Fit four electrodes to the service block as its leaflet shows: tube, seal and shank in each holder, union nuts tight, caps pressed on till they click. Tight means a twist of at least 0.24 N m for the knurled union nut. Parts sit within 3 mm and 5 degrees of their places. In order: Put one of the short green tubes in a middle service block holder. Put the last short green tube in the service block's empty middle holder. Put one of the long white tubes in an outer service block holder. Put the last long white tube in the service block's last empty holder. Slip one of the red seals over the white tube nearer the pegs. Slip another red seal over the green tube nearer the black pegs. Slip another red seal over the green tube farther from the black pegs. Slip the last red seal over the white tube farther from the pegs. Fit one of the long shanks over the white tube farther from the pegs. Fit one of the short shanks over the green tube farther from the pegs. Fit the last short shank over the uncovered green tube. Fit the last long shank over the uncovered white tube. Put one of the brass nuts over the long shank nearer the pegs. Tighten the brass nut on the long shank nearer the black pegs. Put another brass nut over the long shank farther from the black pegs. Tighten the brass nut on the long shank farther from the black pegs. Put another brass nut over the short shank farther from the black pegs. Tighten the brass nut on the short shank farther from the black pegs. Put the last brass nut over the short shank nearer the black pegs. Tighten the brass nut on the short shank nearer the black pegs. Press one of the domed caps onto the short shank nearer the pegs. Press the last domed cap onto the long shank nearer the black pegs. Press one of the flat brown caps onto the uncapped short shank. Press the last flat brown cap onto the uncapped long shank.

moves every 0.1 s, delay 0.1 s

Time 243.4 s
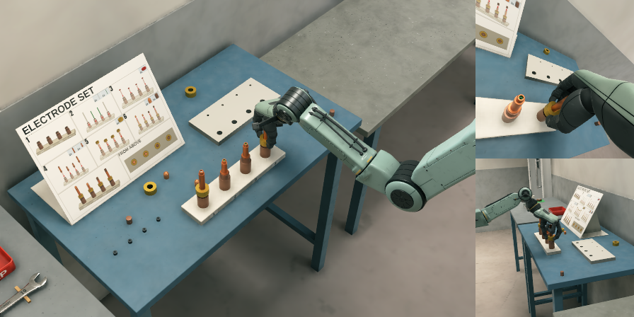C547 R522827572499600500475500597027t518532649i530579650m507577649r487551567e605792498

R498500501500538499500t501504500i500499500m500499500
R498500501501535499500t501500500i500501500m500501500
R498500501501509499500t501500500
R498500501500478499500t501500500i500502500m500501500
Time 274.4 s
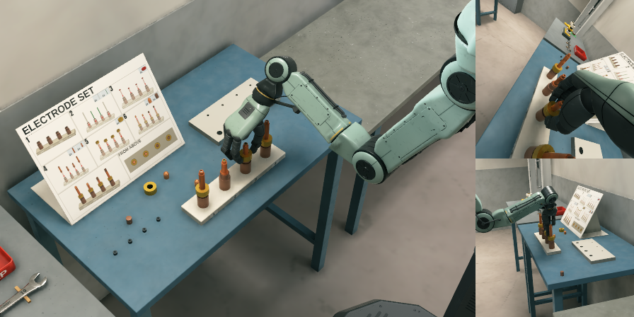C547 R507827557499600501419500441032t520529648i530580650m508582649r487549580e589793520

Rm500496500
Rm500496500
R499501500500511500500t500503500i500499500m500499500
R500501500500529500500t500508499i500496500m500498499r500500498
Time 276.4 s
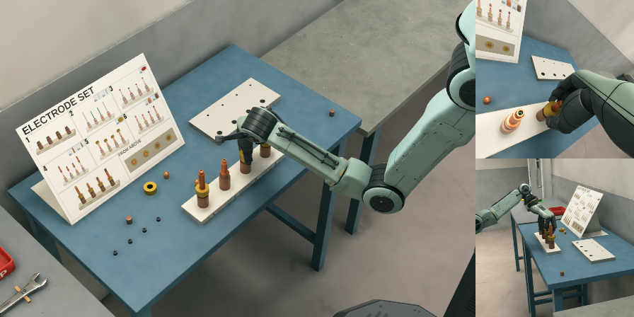C547 R508827556500600500499500600029t516530649i531579650m508578650r487551568e591797500

R498499500500470499500t501500500i500502500m500500499
R501499500500463500500t501500500i500502500m500500499
R502500500500464501500t500497500i500504500m500503500
R501500500500465501500t501496500i500504500m500507500r500499504
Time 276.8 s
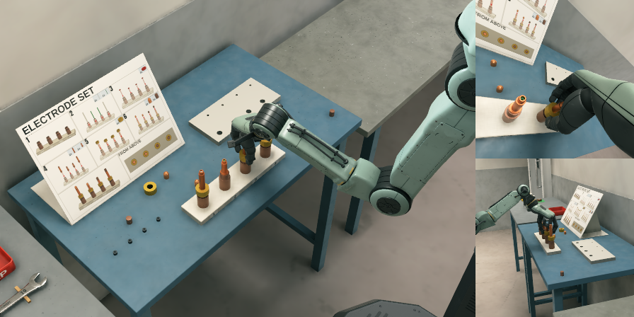C547 R507827556501600500459500591033t517528649i531581650m508580649r487550569e596799500

R499500500500465501500t502497500m500507500r500499506
R499500500500466501500t502500500i500502500m500503500r500499507
R501500500499468500500r500499506
R501500500499468500500r500499505
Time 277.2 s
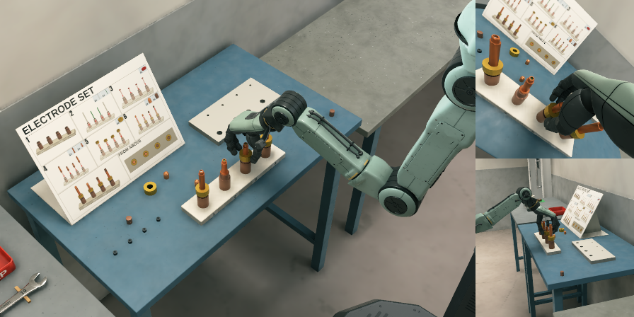C547 R507827556501600500419500558041t519526649i531585650m508586649r487549576e602800500

R500500501500467501500
R500500501500466501500
R500500500499466500500
R500500500499464499500
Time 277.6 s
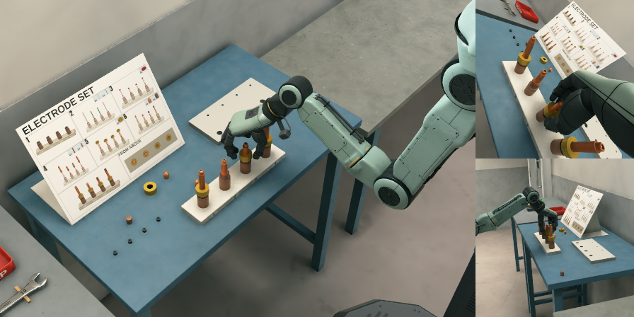C547 R507827556500600501401500511040t519526649i531586650m508586649r487548579e601799505

R500500501499462499500t500502500i500498500m500499500
R500500501499460500500t500505500i500495500m500496500
R500500500499461500500t500505500i500495500
R500499500499475499500t500505500i500495500m500496500
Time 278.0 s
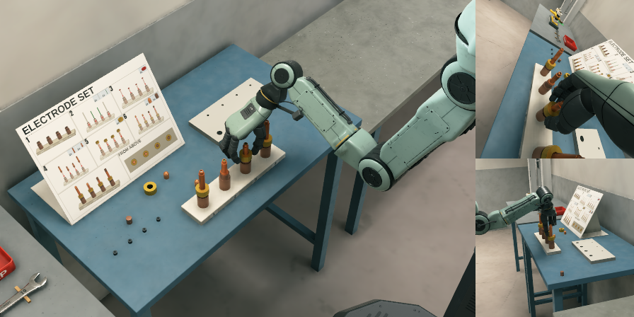C547 R507827556500600501412500453035t520529649i531582650m508583649r487548579e592795516

R500499500499491499500t500499500i500495500m500496501
Ri500499500m500496501
Rm500495500
Rm500494500
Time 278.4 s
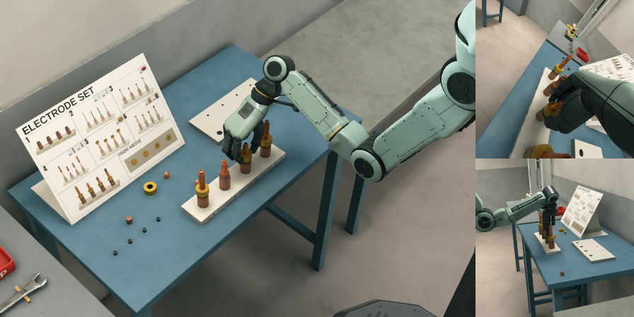C547 R507827556500600500420500440031t519529649i531580650m508578650r487548579e588792521

Rt500504499i500497499m500498499
R500500500500510500500t500508499i499495499m500497498r500501498
R501500500500528500500t501512498i499494499m500495497r500500496
R501500500500539500500t502512498i499494499m499494498
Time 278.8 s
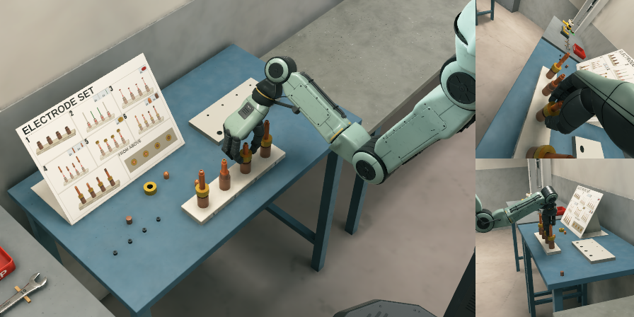C547 R507827557501600500413500451029t519530649i531579650m508577650r487549578e589793520

R501500499500540500500t502513497i499493498m499494498r500500497
R500500499501539500500r500500497
R500500499501536501500t503512497r500500497
R500500499501534501500r500501497
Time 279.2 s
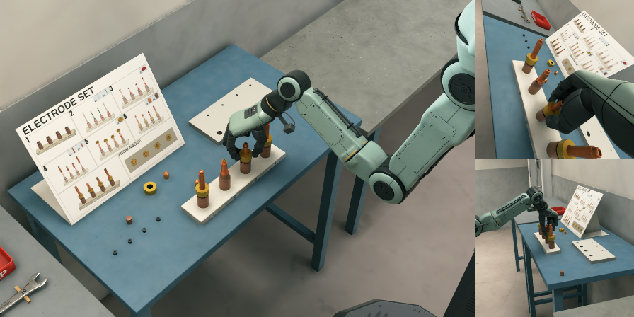C547 R507827557501600500400501509027t518531649i531578650m508576650r487548574e598798508

R500500499501534500500r500501497
R499500499500534500500
R499500499500533500500r500501497
R499499499501533500500
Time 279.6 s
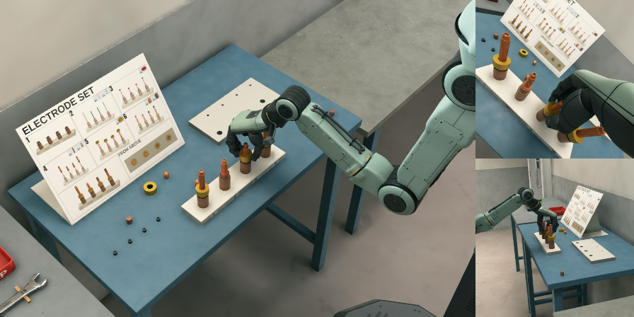C547 R507827557500600499418501557027t518531648i531578650m508576650r487549570e603800501

R498500499501533500500
R498500499501534500500t504513497r500502499
R498499499500536500500
R498500499500538499500t503508499i500496499m500497499r500500499
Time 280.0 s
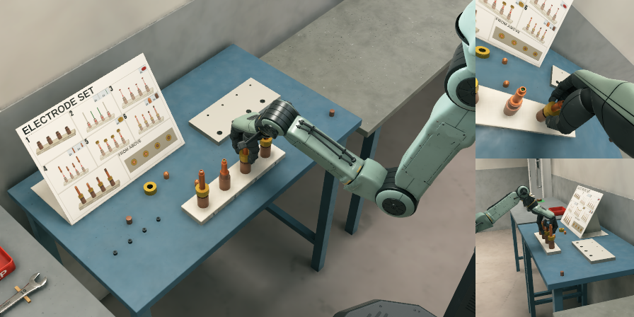C547 R508827557500600500457500590027t518531648i531578650m507576650r487551568e600800499

R497500499500540499500t500501500i500499500m500499500r500499501
R497499499501528500500t500499500i500501500m500501500
R498500500501496499500r500499501
R499500500500470499500t501500500i500501500m500500499
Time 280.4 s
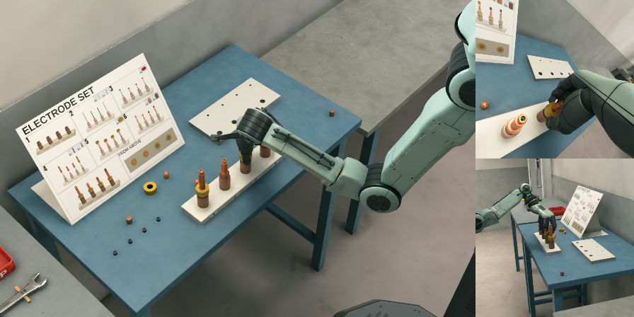C547 R507827556500600500500500600031t516529649i531579650m507578650r487551568e589797500

R500499500499462500500t501500500i500502500m500500499
R501499500500463500500t500496500i500504500m500504500
R500500500500465500500t501496500i500505500m500508500r500499504
R499501500500466501500i500504500r500499507
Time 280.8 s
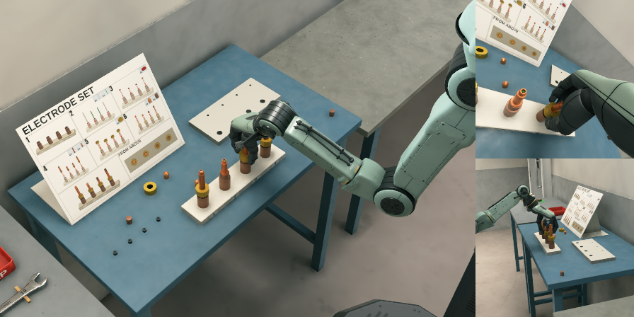C547 R507827556501600500447500585036t517526649i531582650m507581650r487550569e599799499

R500500500500466501500t502500500i500503500m501503500r500499507
R501500500499467501500t501502500r500499506
R500500500499467501500
R500500500500467500500r500500502
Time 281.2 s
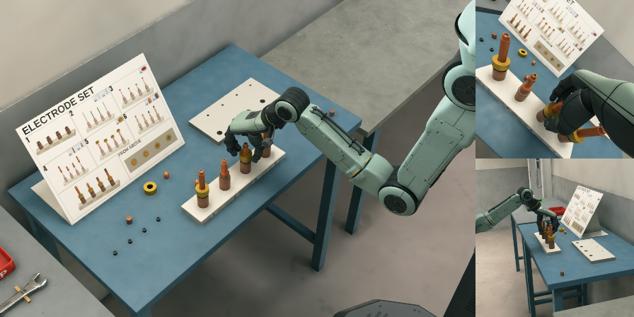C547 R507827556500600500412500548041t519526649i531586650m508586650r487548578e603800501

R500500500500466500500r500500501
R500500501499465500500r500500501
R500500501499464500500
R500500501499463500500t500502500i500499500m500499500
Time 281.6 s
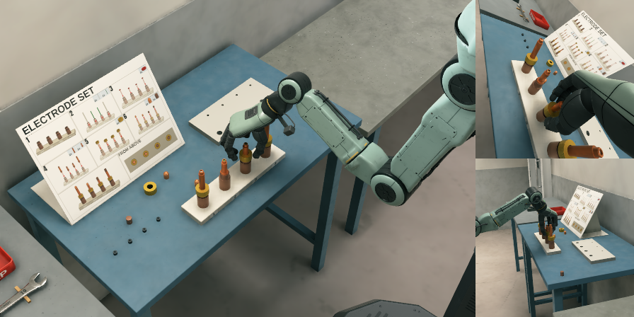C547 R507827556500600501400500497040t519527649i531586650m508586650r487548579e599798507

R500500500499460499500t500505500i500496500m500495500
R500499500499460499500i500496500
R500499500499474500500t500504500i500496500m500495500
Rt500499500i500496500m500495500
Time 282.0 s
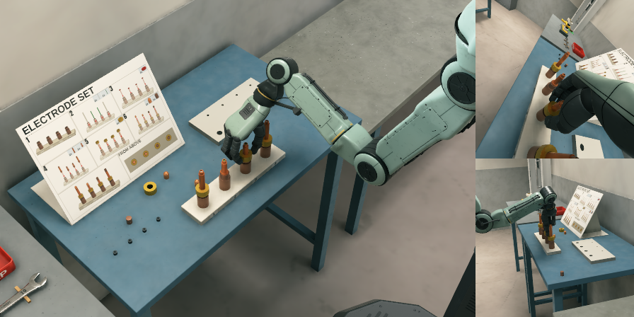C547 R507827557500600501418500443032t519530649i531582650m508581650r487548580e590793519

Ri500496500m500495500
Rt500501500i499500500m499500500
R500500500500503499500t501507499i499498499m500498499r500500499
R500500501500519499500t501512498i499496499m500496498r500500497
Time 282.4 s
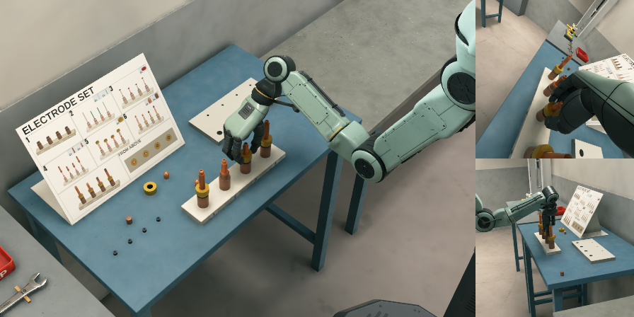C547 R507827556500600500419500441031t519529649i530580650m508579650r487548580e588792521

R500500500500535500500t501514497i500494499m500494498r500500496
R501500499500540501500r500500496
R500500499500540501500t502513497i499493498r500500497
R499500499501537500500m500495498r500500497
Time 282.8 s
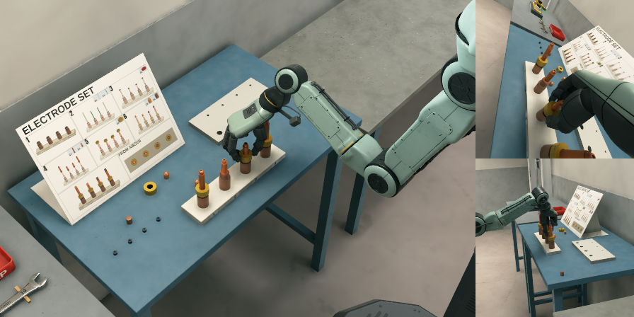C547 R507827557500600499401500487027t518532648i531579650m508577649r487548575e595797512

R499500499501535500500t504513497r500501497
R499500499501535500500r500501497
R499499499501534501500i499495499r500501497
R499499499501533501500
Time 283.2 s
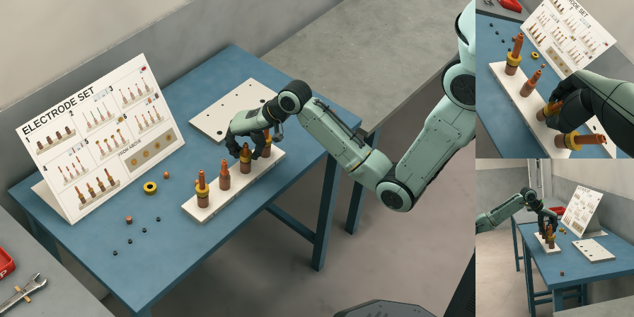C547 R508827557501600500409501541027t518531648i531578649m508577649r487549571e602799503

R498499499501533500500r500501498
R498500499500533500500
R498500499500534500500r500501498
R498499499501536500500
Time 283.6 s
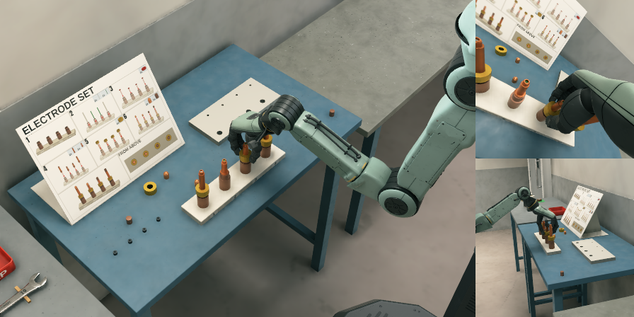C547 R508827557500600499440501580027t518531648i530579650m508577649r487550569e602800499

R497500500501537500500t504512498m500496499r500501499
R497500500500539500500t502505499i500498499m500498499r500500501
R497499500500538499500t501500500i500501500m500501500
R497499500501513499500t501499500
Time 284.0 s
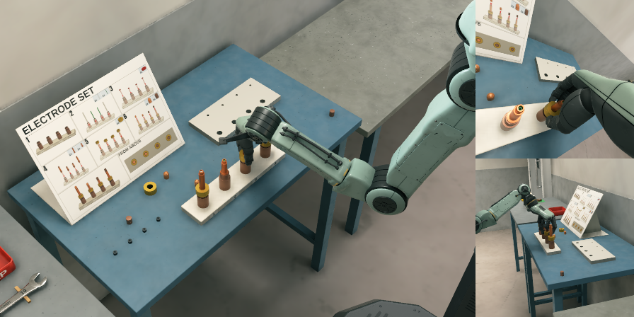C547 R508827556499600499493501600028t517530649i531579650m508577649r487551568e593798500

R498500500501480499500i500501500
R500500500500464500500t500499500i500502500m500500499
R502499500500463500500t499498500i500503500m500501500
R501499500500464500500t500496500i500505500m500506500r500499502
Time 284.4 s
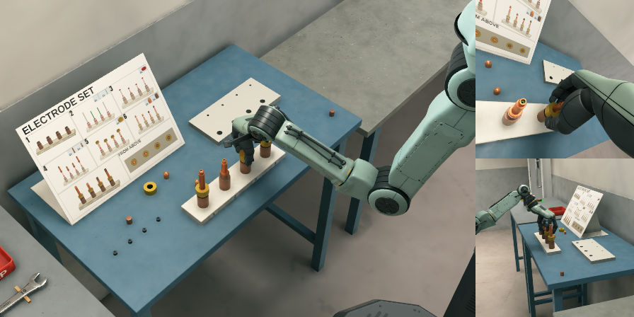C547 R507827556501600500466500594033t518528649i530581650m508579649r487551568e595798500

R499500500499465501500t501498500m500506500r500498506
R499500501499466501500m500504500r500499506
R500500501500467501500t501501500r500499507
R501500500500468501500r500499505
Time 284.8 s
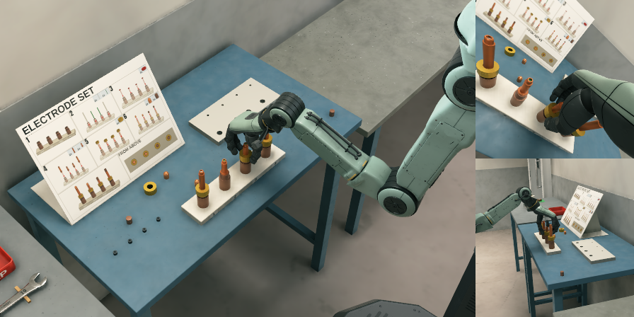C547 R507827556501600500423501563040t518526649i530585650m508585649r487549575e602800500

R501500500500467500500
R500500500499466500500r500500502
R500500501499466500500
R500500501499465500500
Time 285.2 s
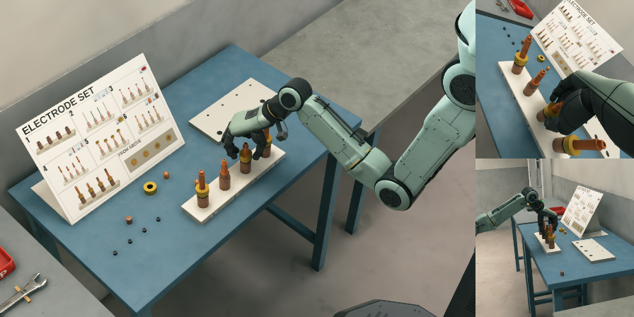C547 R507827556500600501401500517039t519527649i530585650m508585649r487548579e601799504

R500500500499463500500
R500500500499461500500t501504500i500498500m500497500
R500500501499459499500t501505500i500496500m500496500
R500499501499467499500t500505500m500496500
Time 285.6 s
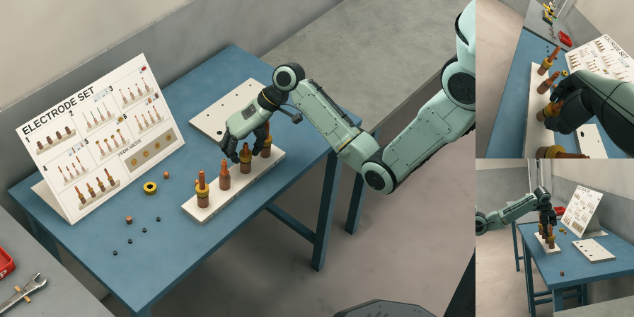C547 R507827556500600501408500460036t519529649i530584650m508583649r487548580e594796514

R500499500499484500500t500499500i500496500m500496500
Rt500499500i500496501m500496501
Ri500496500m500496500
R500500500i500501500m500495500
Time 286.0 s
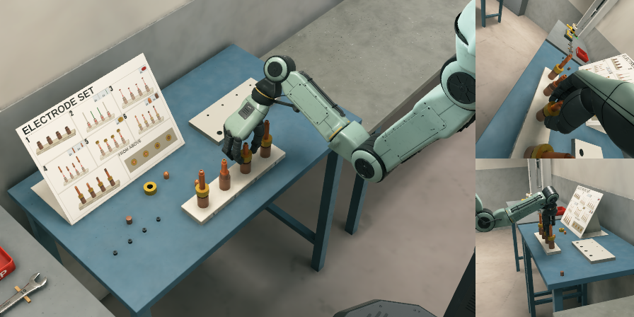C547 R507827556500600500420500441031t520529649i531580650m508579650r487548580e588792521

R500501501500510499500t500506499i500497499m500498499
R500500500500528499500t500511498i500495499m500497499r500500497
R501500499500539500500t501513497i499493498m500497498r500500496
R501500499500540501500t502513497i499493498m500496498
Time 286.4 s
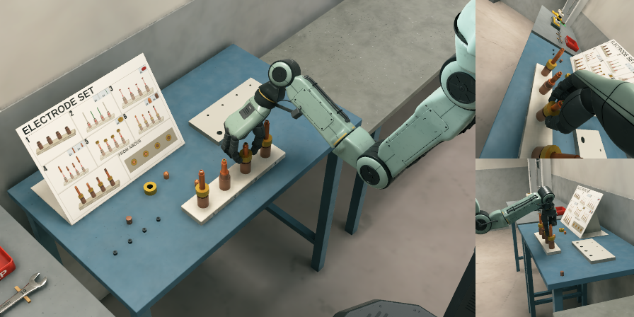C547 R507827557501600500406501465028t518530649i531579650m508577650r487548578e591794517

R500500499501538501500t504512497r500500497
R499499499501536500500m500495498r500500497
R499499499501535500500r500500497
R499499499501534501500r500501497
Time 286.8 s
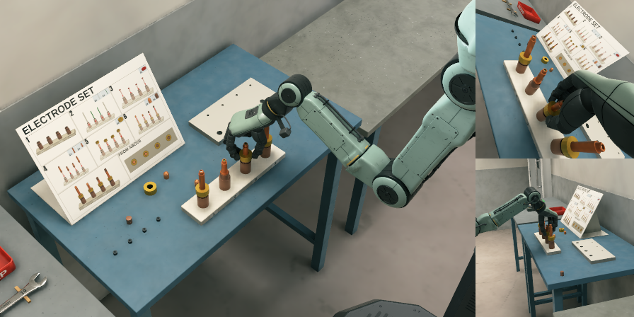C547 R507827557501600499402501522027t518531648i531578650m508577649r487548574e600799506

R499499499501533501500r500501497
R499499499501533500500
R499499499501533500500t504513498r500501497
R498499499500533500500
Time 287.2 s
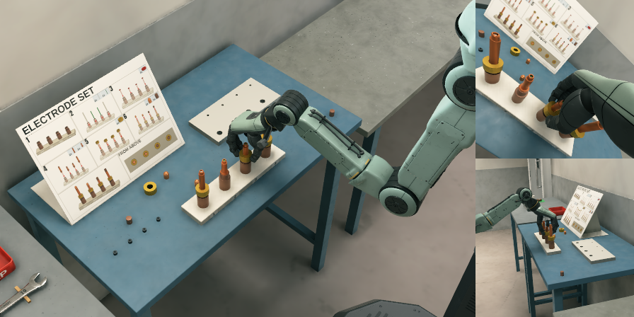C547 R508827557501600500426501567027t518531648i531578650m508576649r487549570e603800500

R498499499500534500500
R498499499501536500500t505512497r500502499
R497499499501538500500t503507498i499496499m500498499r500501499
R497499500500540500500t500501500i500499500m500499500r500499500
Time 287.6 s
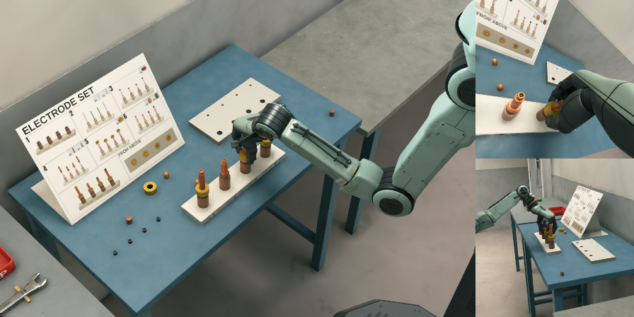C547 R508827556500600500471500596027t518531648i531578650m508577649r487551568e598799499

R497499500500528499500t500499500i500501500m500501500
R498499500501496499500r500499501
R499499500500470499500t501500500i500502500
R501499500500463500500t500499500i500502500m500500499
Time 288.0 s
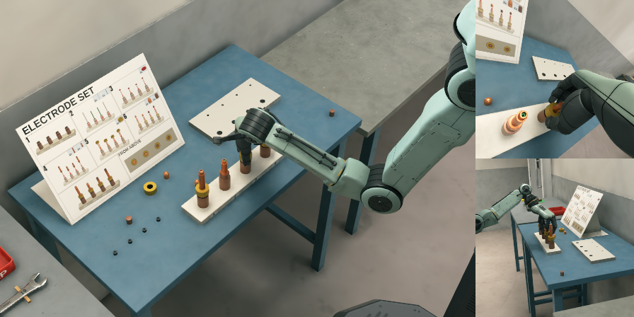C547 R507827556501600500487500599031t518529649i531579650m508579650r487550568e591797500

R501499500500463501500t500496500i500504500m500504500
R500500500500465500500t500496500i500505500m500507500r500499504
R499501500500466500500t501498500r500499507
R500501500500466501500t501501500r500499507
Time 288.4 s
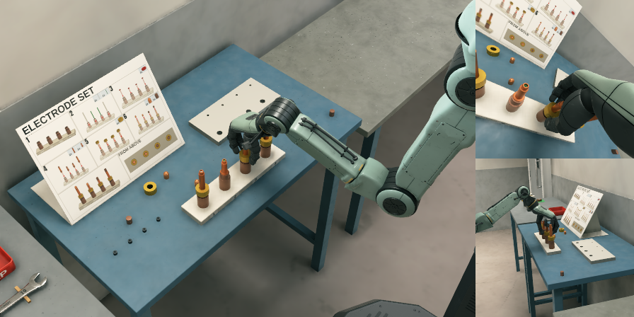C547 R507827556501600500436500577040t518525649i531584650m508584650r487549571e601800499

R501500500499467501500r500499506
R501499500499468500500r500500504
R500500500499467500500
R499501500499466500500
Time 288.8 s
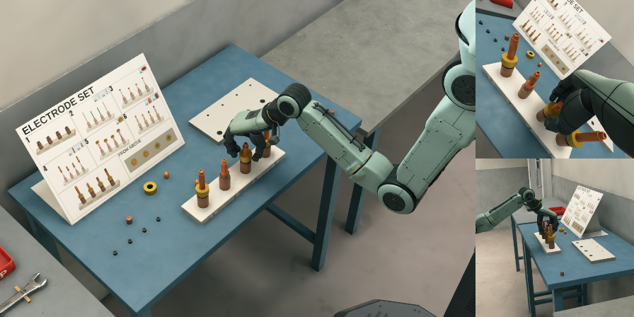C547 R507827556501600500407501536040t519526649i531585650m508586650r487548579e602800502

R500500501499466500500r500500501
R500500501499464500500
R500500500499462500500t501502500i500499500m500499500
R500500500499460500500t501505500i500496500m500496500
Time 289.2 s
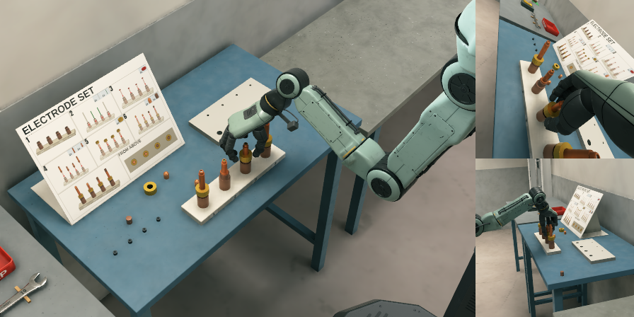C547 R507827556500600501402500482040t519526649i531585650m508586650r487549580e597797510

R500500500499460500500m500496500
R500499501499475500500t500501500i500496500m500496500
R500499500499492499500t500499500i500496500m500496500
Ri500496500m500496500
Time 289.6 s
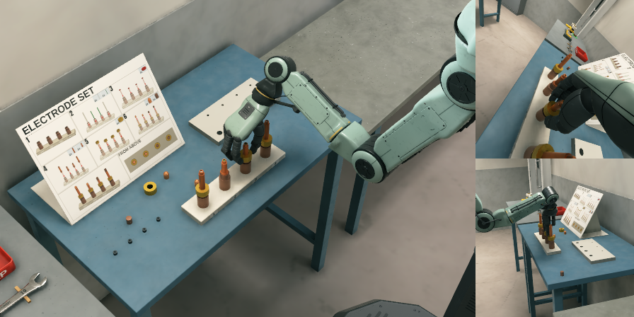C547 R507827557499600500419500441032t520529649i531581650m508581650r487549580e588792520

Ri499501500m500496500
Rm500496500
Rt500503500i499498500m500499500
R500500501500510500500t500507499i500495499m500499499r500500498
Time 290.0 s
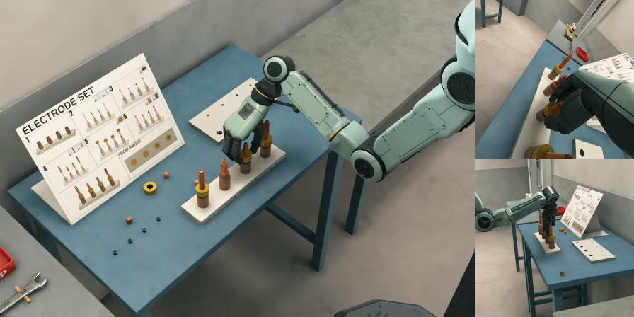C547 R507827556500600500419500441031t520528649i530581650m508577650r487549580e588792521

R500500500500528500500r500500496
R501500500500539500500t501507499m500497499
R501500500501540500500t502508498i499496499r500500496
R500500500501538500500t502509498i499494499m500496499r500500497
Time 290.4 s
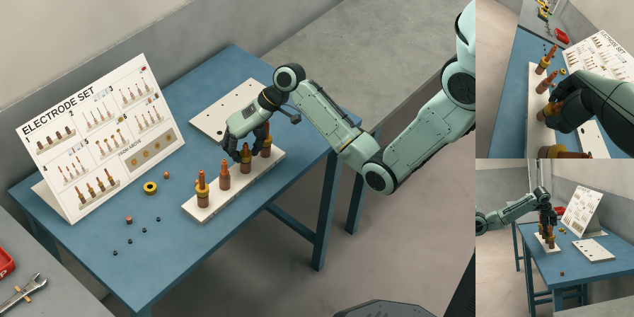C547 R507827557501600499402501480028t518531649i531579650m508578650r487549576e594796514

R500500499501536501500t502510498m500495498r500500497
R500500499501534501500t503512497i499493498r500501497
R500500499501534500500r500501497
R499500499500533500500r500501497
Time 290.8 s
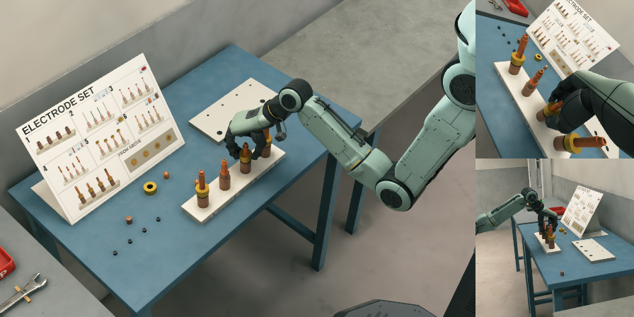C547 R507827557500600500406500534027t519531648i531578650m508577649r487549571e602799504

R499500499500532500500t503511498r500501497
R499499499501533500500
R499500499501534500500i499494499r500501498
R498500499501535500500
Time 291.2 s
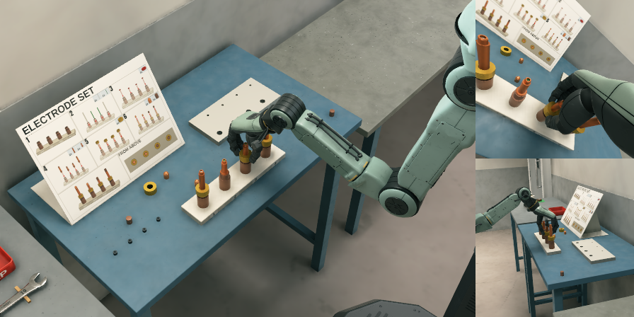C547 R508827557500600500435500576028t518531648i531578650m508577649r487551568e603800500

R498500499500536499500
R498500499500537499500t502507499i499496499m500497499
R498500500500540499500t501501500i500499500m500499500
R498500500500528499500t500499500i500501500m500501500
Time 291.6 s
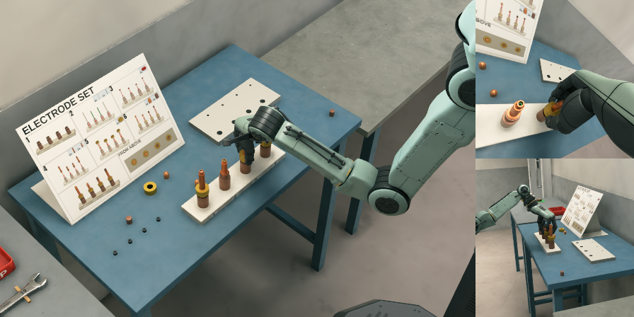C547 R508827557500600500486500599028t518530648i531578650m508577649r487551567e595798500

R498500499500495499500
R499500500500470499500t501500500i500502500m500501500
R501499500500463500500t501499500
R501499500500463500500t500496500i500504500m500504500
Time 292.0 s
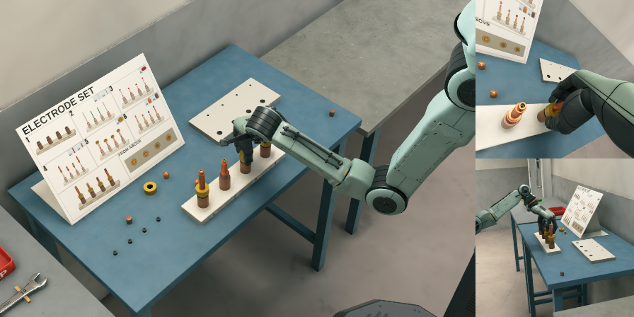C547 R507827556501600500473500596032t518528649i531580650m508579650r487551567e594798500

R500500500500464500500t500496500i500504500
R499501500500466501500t500498500i500504500m500504500r500499502
R499501500500467501500t501501500m500503500r500499506
R501500500499467500500r500498509
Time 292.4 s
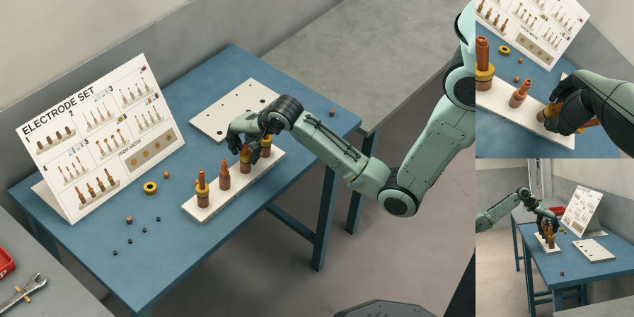C547 R507827556501600500427500569040t518525649i531584650m508583650r487550568e602800500

R501499500499467500500i500501500m500502500r500498508
R500500500499467501500r500499506
R500501500499466501500
R500500501500465500500
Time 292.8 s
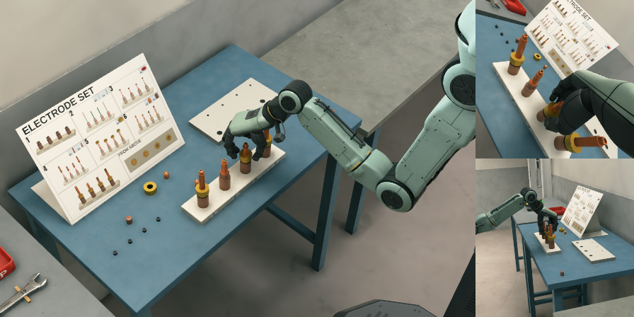C547 R507827556500600500403500524040t519526649i531586650m508586650r487548578e602799503

R500500501500464500500r500500501
R500500500499462500500t500502500i500498500m500499500
R500500500499459499500t500505500i500494500m500495500
R499500501499460499500t500505500
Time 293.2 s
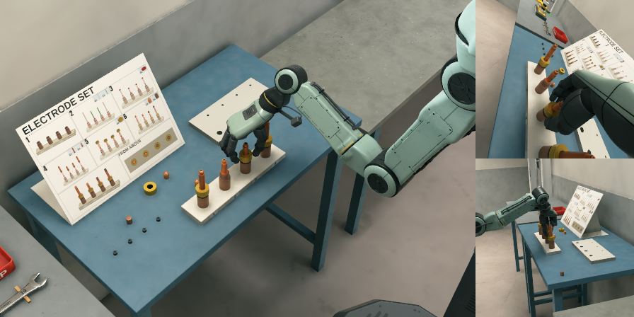C547 R507827556500600501405500468038t519527649i531584650m508585650r487548580e595796513

R499499501499475499500t500505500i500494500m500495500
R500499500t500499500i500497500m500495500
R501499499499499500500i499499500m500495500
Rm500495500
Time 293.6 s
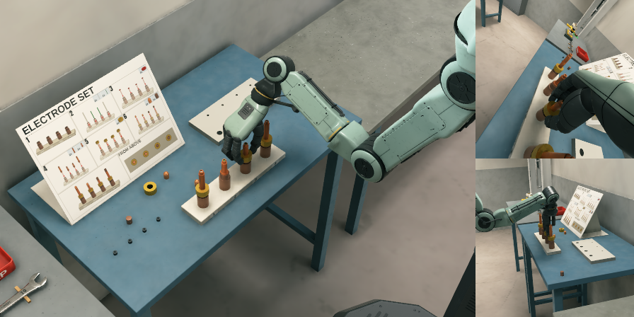C547 R507827557500600500419500441031t519529649i531580651m508578650r487548580e588792521

Rt500503499i500497499m500499499
R500500500500503499500t501508499i500494499m500497499r500500498
R500500500500519499500t501513498i499492498m500495498r500500496
R501500500500535500500t501511498
